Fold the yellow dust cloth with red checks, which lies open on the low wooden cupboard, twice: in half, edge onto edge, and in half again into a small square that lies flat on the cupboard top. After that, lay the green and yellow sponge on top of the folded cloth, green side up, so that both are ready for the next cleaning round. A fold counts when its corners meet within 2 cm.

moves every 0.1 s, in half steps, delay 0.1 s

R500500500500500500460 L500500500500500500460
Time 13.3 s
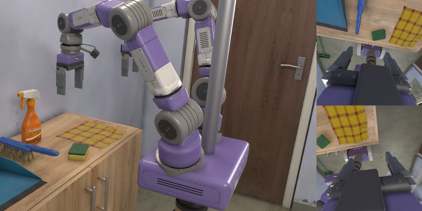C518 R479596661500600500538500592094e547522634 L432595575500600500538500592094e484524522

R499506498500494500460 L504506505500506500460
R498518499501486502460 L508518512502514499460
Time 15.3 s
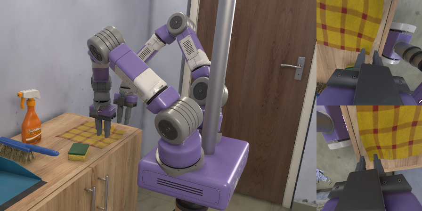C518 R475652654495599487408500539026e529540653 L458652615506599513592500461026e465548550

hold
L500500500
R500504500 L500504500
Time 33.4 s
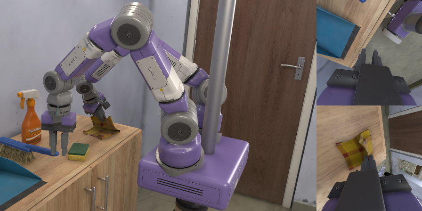C518 R452647650528581551540442571003e490550608 L435632524500600500600500498022e487526497

R485526475522498490500
R478536467529496485500
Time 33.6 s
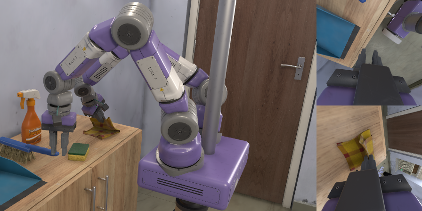C518 R452648649530579553539439569003e488553605 L435631524500600500600500498022e487526497

R477538465523498487500
R478536469514498492500
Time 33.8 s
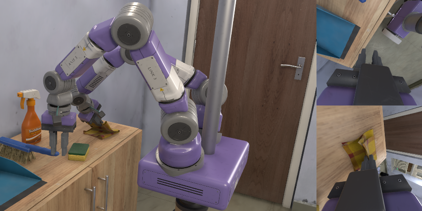C518 R450652646533573560535431564003e484561599 L435632524500600500600500498022e487526498

R486528479507498496500
R494518487
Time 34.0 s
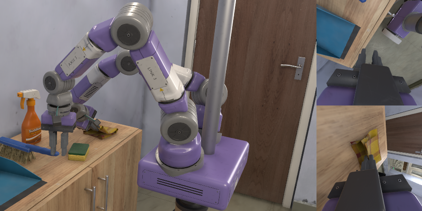C518 R447657642536565567531424557003e481569595 L435632524500600500600500498022e487526498

R498508494
hold
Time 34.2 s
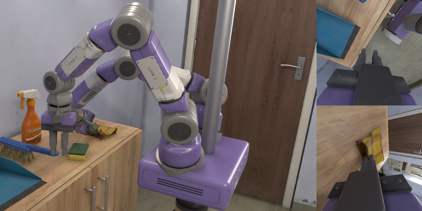C518 R446659641536564568530423557003e480571594 L435632524500600500600500498022e487526498

hold
R500500500500500500511 L500500500500500500540
L500500500500500500540
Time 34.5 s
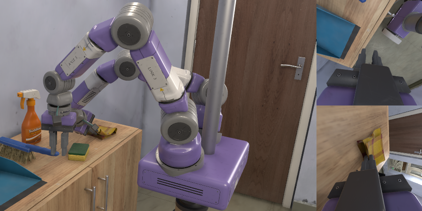C518 R446659640536564568530423557003e480572594 L435632524500600500600500498022e487526497

L500500500500500500540
L500500500500500500540
L500500500500500500540
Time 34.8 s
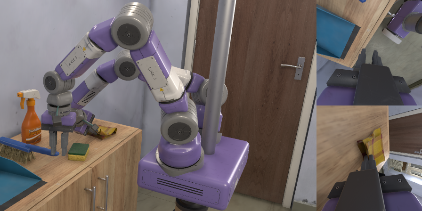C518 R446659640536564568530423557009e480572594 L435632524500600500600500498025e487526497

L500500500500500500540
L500500500500500500528
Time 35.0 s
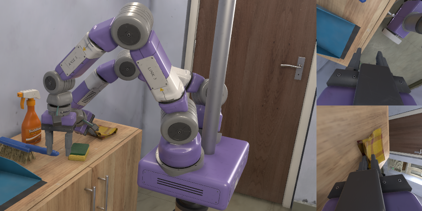C518 R446659640536564568530423557014e480572594 L435632524500600500600500498054e487526497

hold
hold
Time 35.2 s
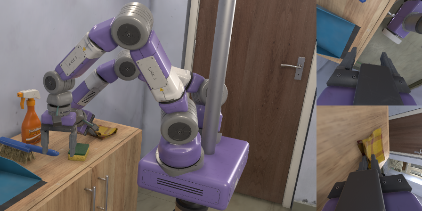C518 R446659640536564568530423557014e480572594 L435632524500600500600500498081e487526497

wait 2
R496498493 L501500502
R489496484 L499502504
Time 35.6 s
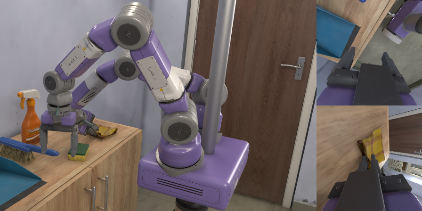C518 R446659640536564568530423557014e480572594 L435632524500600500600500498082e487526497

R484492473497502503500 L501504510
R480484466490502507500 L501504516
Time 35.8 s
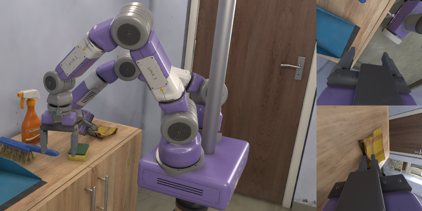C518 R445659638536564568530423557014e480572593 L435632524500600500600500498082e487526498

R483466470477504513500 L501504525
R493450481466506518500 L501506533
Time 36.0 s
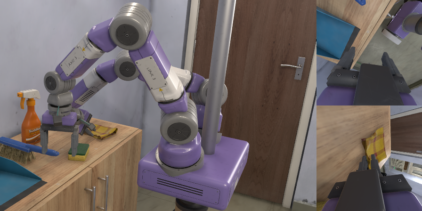C518 R443657635535568565533426559014e480571593 L435632526500600500600500498082e486526498

R519450507462504519500 L502508551
R545456533464500519500 L503510568
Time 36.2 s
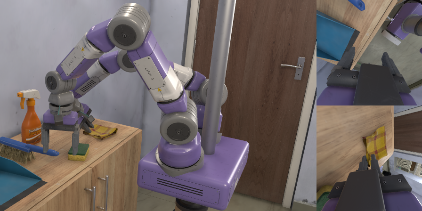C518 R442652632531577555539437567014e484562597 L435633529500600500600500498082e485527499

R568464555469498515500 L503508582
R584472567474496512500 L504508593
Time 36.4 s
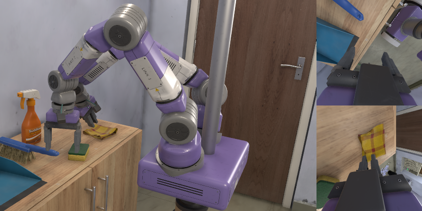C518 R446647636525586543543450575014e490550605 L435634537500600500600500498082e482528502

R589476572476494511500 L505508596
R590476574478494510500 L504508594
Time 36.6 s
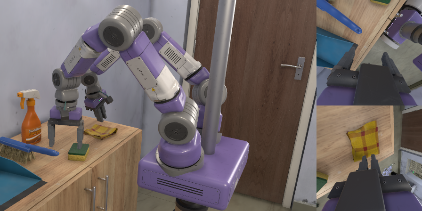C518 R456644643520592535544460580014e499540614 L436635547500600500600500498082e478529507

R590474574478494510500 L504510594500500500500
R589474572478494510500 L504512594
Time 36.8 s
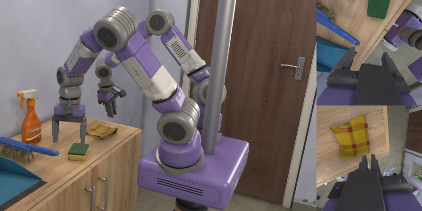C518 R466641651515595527543469585014e509533622 L436636558500600500600500498082e475531513

R589476570478494510500 L504520593
R586476569478494510500 L504532586
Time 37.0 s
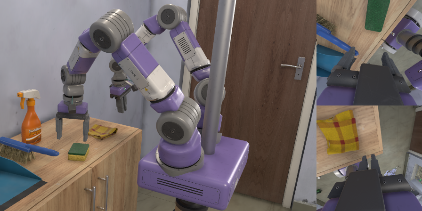C518 R476638659510598519543478588014e521529630 L437637568500600500600500498082e471533520

R579476565480494510500 L504546578
R569478557481494507500 L502554566
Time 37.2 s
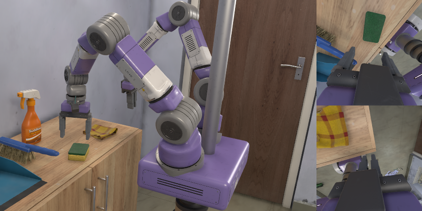C518 R486635667505599511541488590014e532527636 L437641578500600500600500498082e468537527

R551484541487494506500 L501546548
R532490526493496504500 L500528529
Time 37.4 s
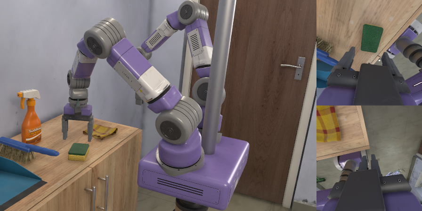C518 R492633672502600506540494591014e540526639 L438645584500600500600500498082e465541534

R515496510496498501500 L499512513
hold
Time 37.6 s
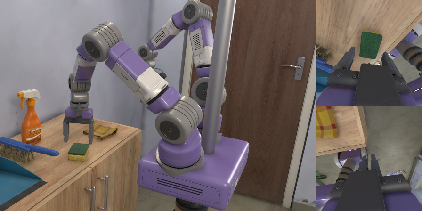C518 R497632677500600501538500592014e543526640 L438650589500600500600500498082e464544537

R500500500
L500500500
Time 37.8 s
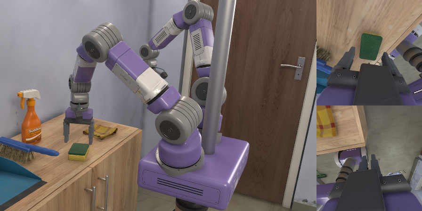C518 R498631677500600500538500593014e543526640 L438651590500600500600500498082e464544538

hold
L500506500
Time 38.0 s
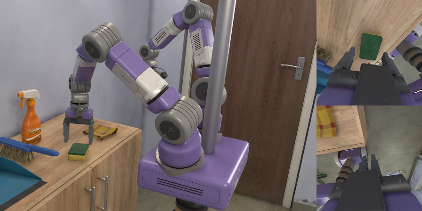C518 R498631677500600500538500593014e543526640 L438651590500600500600500498082e464544538

L500514500
L502526499
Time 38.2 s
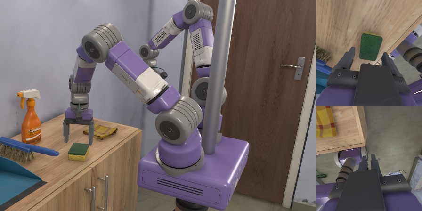C518 R498631677500600500538500593014e543526640 L438651590500600500600500498082e463545538

L502536501500498500500
L502540501
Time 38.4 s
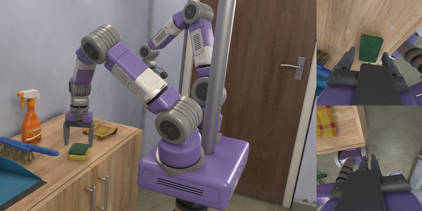C518 R498631677500600500538500593014e543526640 L438655590500600500600500498082e463546539

L500536500500498500500
L500528500
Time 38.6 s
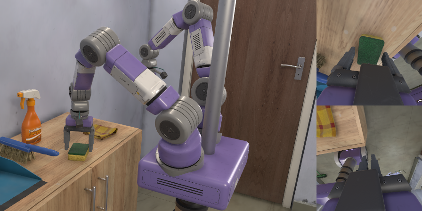C518 R498631677500600500538500593014e543526640 L438658590500600500600500499082e462548541

L500518500
hold
